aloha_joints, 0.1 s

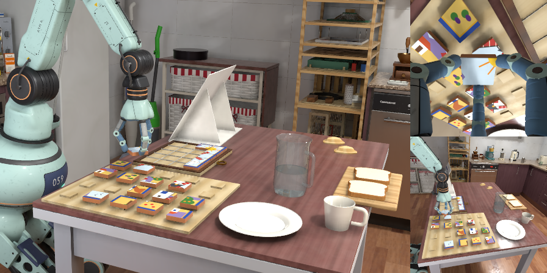R joints 10 4 128 3 36 -24, 330 -58 88, 1 0 -100, 98 22 1, 51, tips 0 -35 146, 30 17 146, -27 15 146. Torso joints 176. Base. Camera 852 -1445 527, -22 94 -26, 97 23 4
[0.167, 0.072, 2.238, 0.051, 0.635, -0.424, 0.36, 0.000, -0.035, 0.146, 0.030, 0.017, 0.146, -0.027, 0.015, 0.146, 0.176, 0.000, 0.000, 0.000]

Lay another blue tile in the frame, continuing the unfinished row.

[0.024, 0.094, 2.201, 0.039, 0.612, -0.074, 0.26, 0.000, -0.029, 0.145, 0.023, 0.009, 0.144, -0.022, 0.013, 0.145, 0.176, 0.000, 0.000, 0.000]
